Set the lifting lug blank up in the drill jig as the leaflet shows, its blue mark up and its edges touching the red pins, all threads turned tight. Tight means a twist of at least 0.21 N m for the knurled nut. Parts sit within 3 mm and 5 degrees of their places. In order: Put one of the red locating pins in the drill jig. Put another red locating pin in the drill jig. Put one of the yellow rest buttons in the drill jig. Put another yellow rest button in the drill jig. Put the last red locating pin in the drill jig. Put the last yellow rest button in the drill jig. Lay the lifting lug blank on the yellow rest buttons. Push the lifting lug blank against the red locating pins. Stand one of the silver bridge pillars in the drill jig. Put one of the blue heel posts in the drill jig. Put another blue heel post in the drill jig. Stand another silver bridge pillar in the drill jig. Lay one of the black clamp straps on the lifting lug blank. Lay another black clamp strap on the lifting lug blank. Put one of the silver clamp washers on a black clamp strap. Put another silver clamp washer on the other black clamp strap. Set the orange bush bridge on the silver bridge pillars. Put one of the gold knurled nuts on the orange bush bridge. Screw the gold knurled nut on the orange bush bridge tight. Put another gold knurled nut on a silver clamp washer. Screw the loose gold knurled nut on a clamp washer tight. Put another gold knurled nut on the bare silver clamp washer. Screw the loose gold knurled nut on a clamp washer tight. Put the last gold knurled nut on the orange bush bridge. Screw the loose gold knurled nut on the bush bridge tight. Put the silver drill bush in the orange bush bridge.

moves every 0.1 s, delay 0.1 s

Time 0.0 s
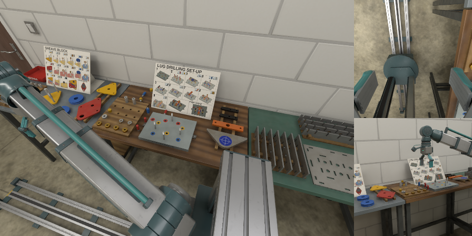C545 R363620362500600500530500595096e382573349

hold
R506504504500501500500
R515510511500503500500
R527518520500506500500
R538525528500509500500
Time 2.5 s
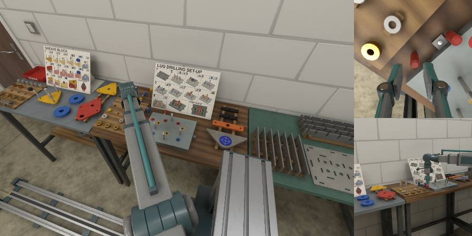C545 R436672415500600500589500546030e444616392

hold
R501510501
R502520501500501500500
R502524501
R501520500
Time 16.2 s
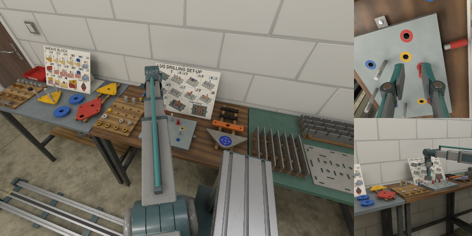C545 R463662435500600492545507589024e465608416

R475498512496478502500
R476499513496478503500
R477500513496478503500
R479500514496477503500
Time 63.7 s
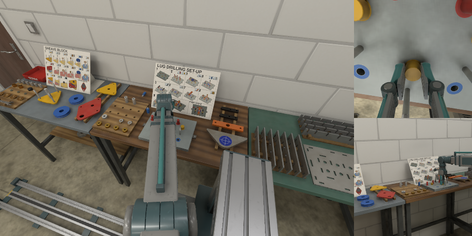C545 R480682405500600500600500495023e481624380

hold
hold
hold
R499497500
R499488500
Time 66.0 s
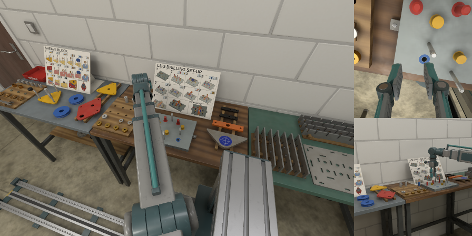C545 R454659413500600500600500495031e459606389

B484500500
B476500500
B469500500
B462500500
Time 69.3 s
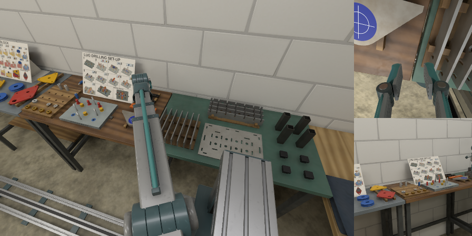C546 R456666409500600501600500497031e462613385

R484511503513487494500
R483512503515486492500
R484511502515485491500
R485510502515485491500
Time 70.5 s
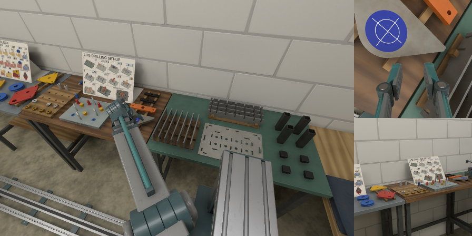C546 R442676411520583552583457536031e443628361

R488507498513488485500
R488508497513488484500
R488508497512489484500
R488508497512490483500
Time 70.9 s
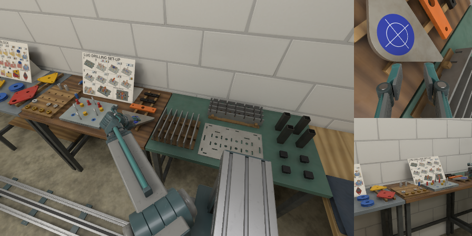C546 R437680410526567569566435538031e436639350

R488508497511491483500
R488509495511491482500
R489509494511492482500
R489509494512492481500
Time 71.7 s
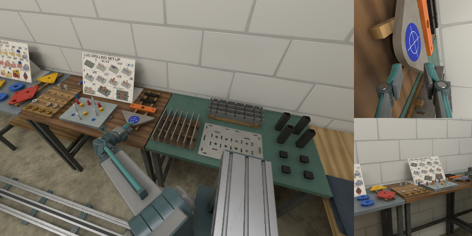C546 R429686406534532589523406525031e426660339

R492513497508496484500
R496512501506498489500
R499508502503499494500
hold
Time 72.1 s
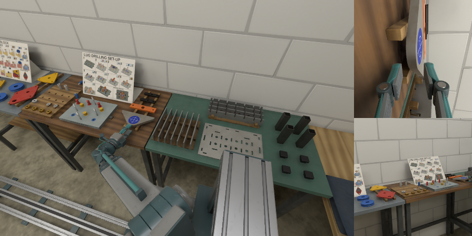C546 R427690406535519592508402517031e424668338

hold
hold
R505500506
R510500512
R515501522
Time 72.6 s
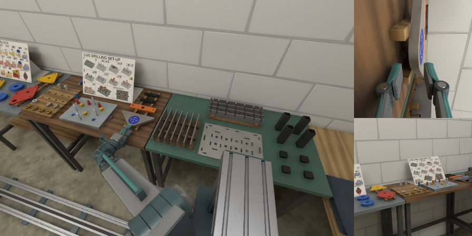C546 R427691406535518592507402517031e424670338

R516502528
R514502527
R511501522
R507498512
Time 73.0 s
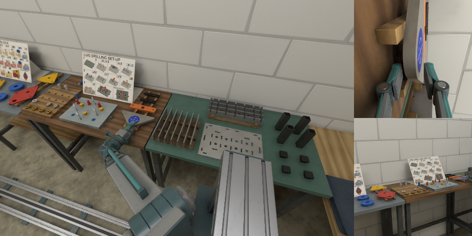C546 R432691415535519592507402517031e427670345

R503495505501500500469
R501492500
R500490499
R500490499500501499500
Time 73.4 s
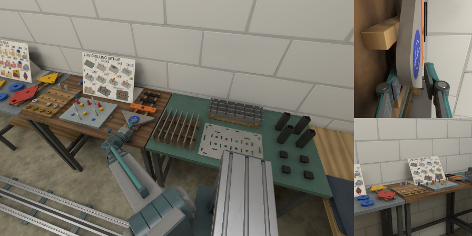C546 R435689422535518592507402517026e430668352

hold
hold
hold
hold
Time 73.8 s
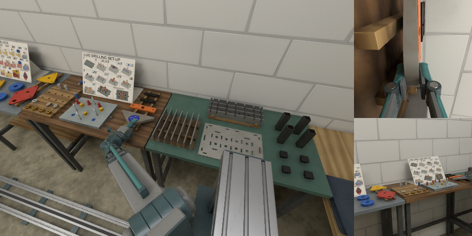C546 R435687422535518592506402517016e430667352

hold
R499488499
R496477501
R481467505
R464464509
R447466513505499500500
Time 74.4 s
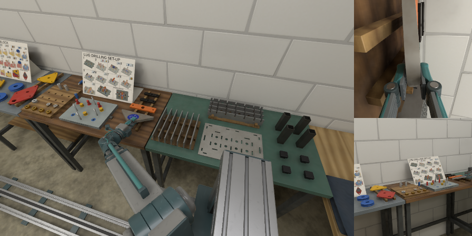C546 R433682422536522591507402521017e428661352

R438473516
R435479518
R435484518
R435487518504498500500
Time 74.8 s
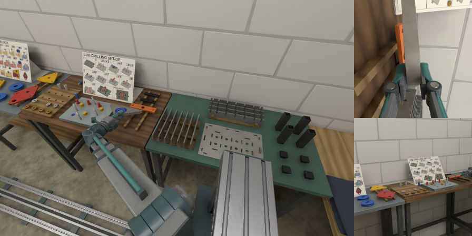C546 R414673427536522591507402521017e411655358

R435487518
R435487518
R435486518
R435487518
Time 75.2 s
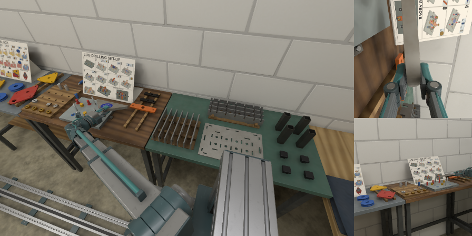C546 R391670434534522591506402521017e390653366

R435487518
R439489517505499500500
R445492515
R459498511
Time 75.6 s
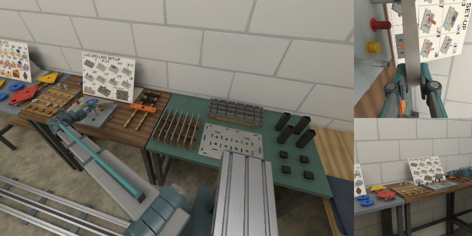C546 R368668440534521591506402521016e368651373

R474501507504499500500
R487501502
hold
hold
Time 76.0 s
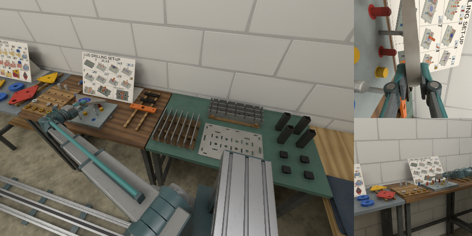C546 R356669444533521592506402520016e357653377

R501495499505500500500
R501495499506500500500
hold
R501495499506500500500
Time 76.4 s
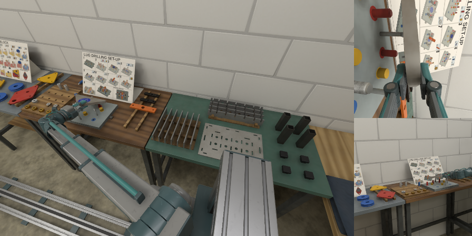C546 R356669444533520592506402519016e357654376

hold
hold
R500494497
R499494495
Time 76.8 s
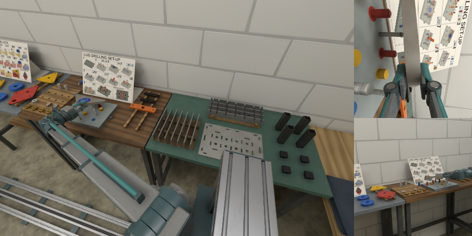C546 R356670444533519593506402518016e357655376

hold
hold
hold
hold
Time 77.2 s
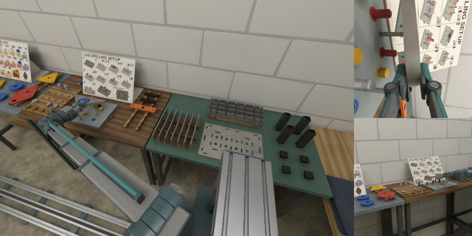C546 R356669443533519593506402518016e357654375

R501495499505501500500
R501496499
R501500499
R501505499
R501512498
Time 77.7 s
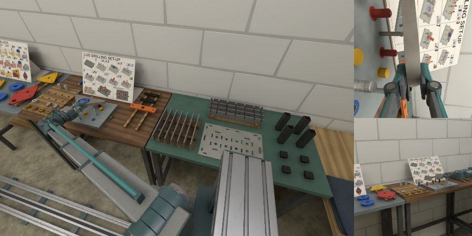C546 R356670443534518592506402517016e357655376

R501517498
R500519498
R500518498
R500515497
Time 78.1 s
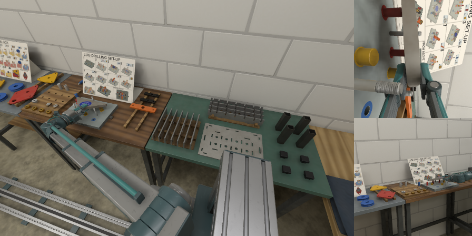C546 R356678443534518592506402517016e356663375

R500514496500500500511
R501510497
R501508499
R501508500
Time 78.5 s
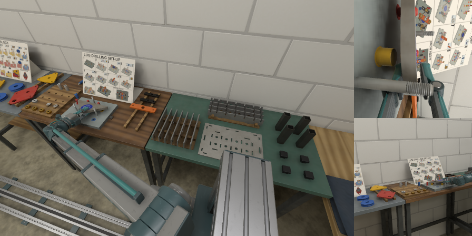C546 R356683442534519592506402518029e356667375

R500507500
hold
hold
hold
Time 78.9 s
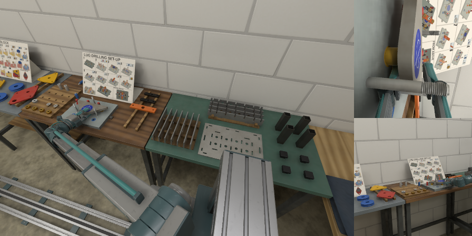C546 R355685442534518592506402517028e356669376

R497500491
R494500482
R491500474
R490500472
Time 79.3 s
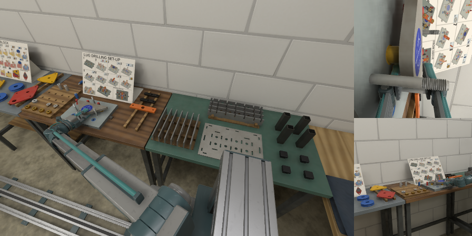C546 R353686434534518592506402517028e353670367

R491498476498500503500
R493495480497501507500
R496490488495502513500
R498486494493504517500
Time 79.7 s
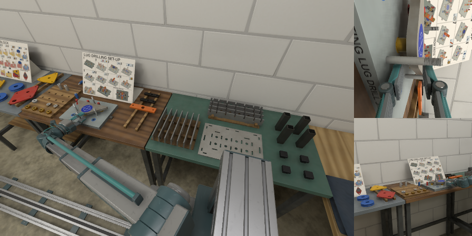C546 R350685426533521592511402519028e352666361

R499484499491505519500
R500485500490506520500
R500485501490506520500
R500486500491507520500
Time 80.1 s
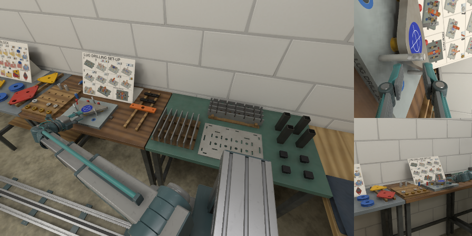C546 R350681425532536588531409526028e352656362

R499487500491508520500
R499488500491509519500
R499488501490509519500
R500489501490510518540
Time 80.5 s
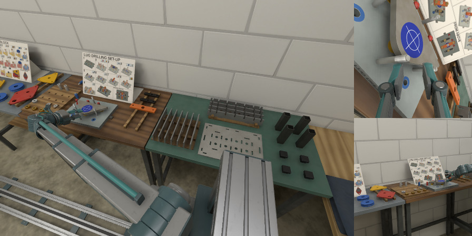C546 R350676425529553580554422532028e354644366

R499488502490510518540
R499489503490511518540
R498489504490512517540
R497492505489512517540
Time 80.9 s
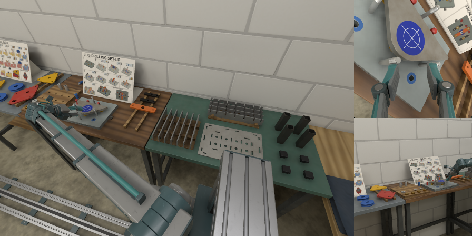C546 R349672426525570567575442532053e356631374

R498497506489513516530
R499503507489513515500
R499507507489514515500
R498509506489514514500
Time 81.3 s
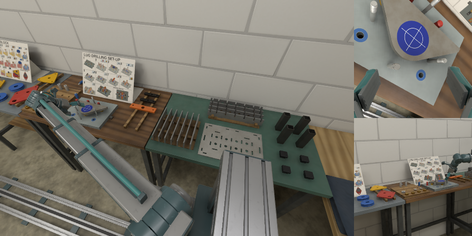C546 R349671428520582554589462525090e357625383

R499510506488515513500
R499511505488515512500
R499512505487515512500
R499513505487516512500
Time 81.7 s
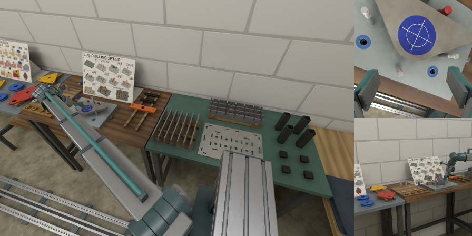C546 R348674430515590540596478514090e358624390

R498513505487516511500
R499513505487516510500
R499514504486516509500
R499514504486517508500
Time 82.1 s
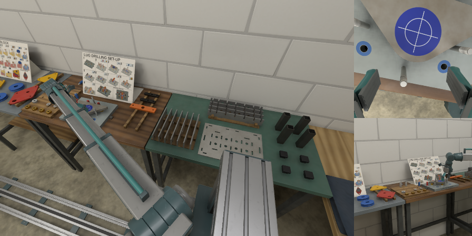C546 R348679432509597524600492497090e361624401

R499516504486517507500
R498516505487516507500
R501515507490512505500
R502512510493508503500
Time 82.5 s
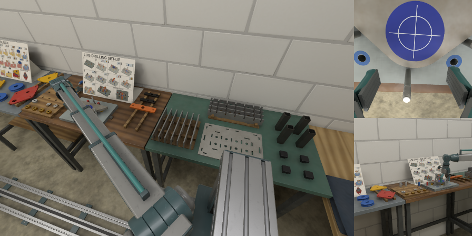C546 R348684433503600506598499478090e363628411

R502508508
hold
hold
hold
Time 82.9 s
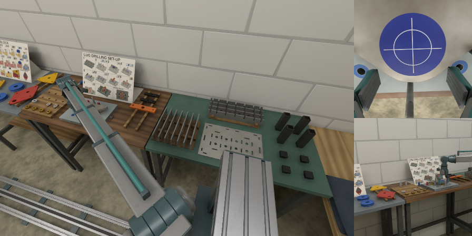C546 R348687436500600500596500471090e364630417

hold
R501500502
R502499504
R503499506500501500500
R503499507
